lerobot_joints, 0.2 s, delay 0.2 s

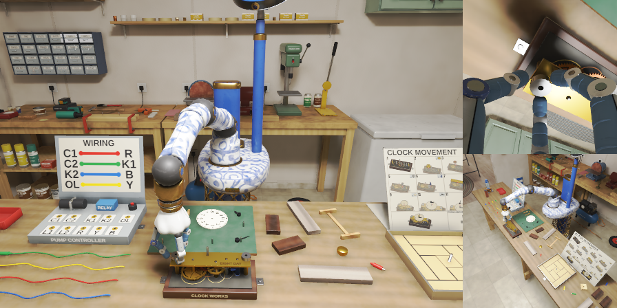R joints 12 61 5 47 -5 72 -99, 683 -104 98, 0 0 -100, -3 100 0, 30, tips 0 -23 146, 20 11 146, -20 12 146. Torso joints 579. Base. Camera 1315 72 651, -93 -3 -38, -3 100 0
{"j1.pos": 11.5, "j2.pos": 60.7, "j3.pos": 5.4, "j4.pos": 46.9, "j5.pos": -5.0, "j6.pos": 72.4, "j7.pos": -99.0, "grip.pos": 21, "thumb_x.pos": 0.0, "thumb_y.pos": -23.0, "thumb_z.pos": 146.4, "index_x.pos": 19.8, "index_y.pos": 11.0, "index_z.pos": 146.2, "middle_x.pos": -19.8, "middle_y.pos": 11.5, "middle_z.pos": 146.5, "t1.pos": 578.7, "forward.pos": 0.0, "left.pos": 0.0, "turn_left.pos": 0.0}

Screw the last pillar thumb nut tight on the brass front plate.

{"j1.pos": 11.4, "j2.pos": 60.6, "j3.pos": 5.3, "j4.pos": 47.1, "j5.pos": -5.1, "j6.pos": 72.2, "j7.pos": -98.8, "grip.pos": 15, "thumb_x.pos": 0.0, "thumb_y.pos": -19.0, "thumb_z.pos": 146.4, "index_x.pos": 15.8, "index_y.pos": 9.0, "index_z.pos": 146.2, "middle_x.pos": -15.8, "middle_y.pos": 9.5, "middle_z.pos": 146.5, "t1.pos": 578.7, "forward.pos": 0.1, "left.pos": -0.1, "turn_left.pos": 0.0}
